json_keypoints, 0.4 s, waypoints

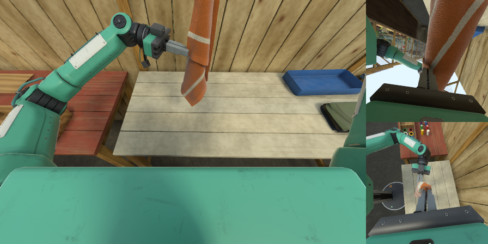R 553 -75 1448, 15 49 -86, 99 -1 17, 4. L 531 -8 1222, -30 -94 -15, 95 -31 0, 3. Base. Head 0 58. Camera 125 0 1438, 53 0 -85, 0 -100 0
{"right": {"points": [535.2, -134.3, 1550.7, 541.5, -74.8, 1446.0, 564.9, -75.1, 1449.9]}, "left": {"points": [567.5, 105.2, 1239.9, 541.7, -11.2, 1222.2, 520.3, -4.3, 1222.1]}, "base": [0.0, 0.0, 0.000], "head": [0.000, 1.011]}

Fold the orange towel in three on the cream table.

{"right": {"points": [535.0, -150.2, 1541.0, 542.1, -90.2, 1436.9, 561.9, -90.4, 1440.0]}, "left": {"points": [563.2, 118.9, 1259.0, 541.6, 4.8, 1226.8, 519.9, 11.1, 1226.9]}, "head": [-0.001, 1.009]}
